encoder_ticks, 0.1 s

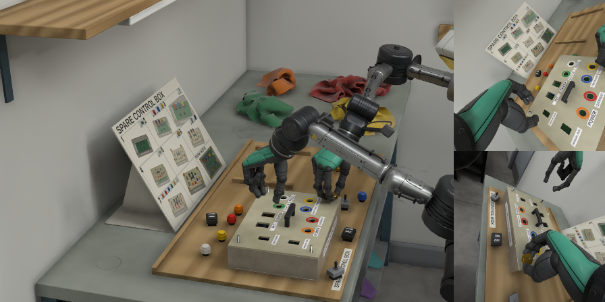R joints 113 20 -94 109 74 -57 43, 438 128 89, 0 -1 -100, 59 81 -1, 15, tips 12 31 123, 25 61 124, 6 63 125, -10 40 62, -21 39 56. L joints 110 79 -78 99 100 -72 -9, 540 359 184, 0 0 -100, -88 48 0, 30, tips 15 -24 124, 23 -69 126, 7 -69 125, -10 -40 66, -22 -39 59. Torso joints 168. Base. Camera 162 1782 898, 29 -88 -38, -95 -31 -2
3332,2271,973,3291,2894,1399,2538,15,12,31,123,25,61,124,6,63,125,-10,40,62,-21,39,56,3300,2950,1157,3170,3186,1230,1951,30,15,-24,124,23,-69,126,7,-69,125,-10,-40,66,-22,-39,59,168,0,0,2048

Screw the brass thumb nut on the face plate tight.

3370,2210,953,3310,2794,1257,2888,0,19,61,110,22,47,119,5,45,117,-10,40,60,-21,39,54,3300,2950,1157,3171,3185,1231,1951,30,16,-25,124,23,-69,126,7,-69,125,-10,-40,65,-21,-39,59,168,0,0,2048
